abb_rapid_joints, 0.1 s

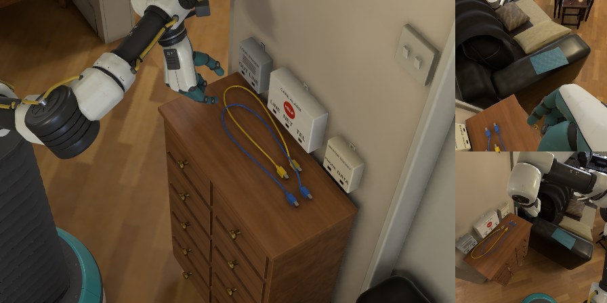R joints 17 120 96 -91 104 -10, 335 -539 388, 57 -34 -75, -81 -40 -43, 28, tips 15 14 125, 15 71 126, 6 43 74, -10 40 67, -21 39 59. Torso joints 334. Base. Camera -473 -1175 1511, 49 36 -79, 62 -79 2
MoveAbsJ [16.7,120.3,96.1,-90.5,104.0,-10.0], vmax, fine, tool0;
g_MoveTo 28.4;
Set_thumb [15.3,13.7,124.9];
Set_index [15.1,70.8,125.9];
Set_middle [6.2,43.2,74.1];
Set_ring [-9.8,39.8,66.5];
Set_little [-21.3,38.8,59.5];
Set_torso [333.6];
Set_base [0.0,0.0,0.0];

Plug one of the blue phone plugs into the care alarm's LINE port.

MoveAbsJ [13.2,116.7,91.7,-81.8,97.1,-4.0], vmax, fine, tool0;
g_MoveTo 18.3;
Set_thumb [15.3,22.7,123.9];
Set_index [15.1,65.8,124.8];
Set_middle [6.0,44.0,74.6];
Set_ring [-9.7,39.9,66.9];
Set_little [-20.6,38.7,59.4];
